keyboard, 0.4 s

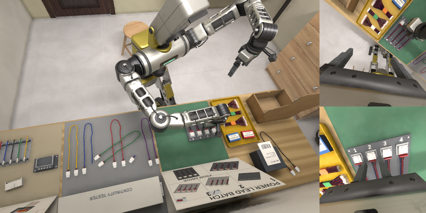R 338 875 341, 0 100 0, -98 0 -21, 34. L 435 609 550, 0 100 0, -80 0 -60, 110. Base. Camera 914, 7 88 47, 100 -8 0

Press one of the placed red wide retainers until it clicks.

R> d1 f4
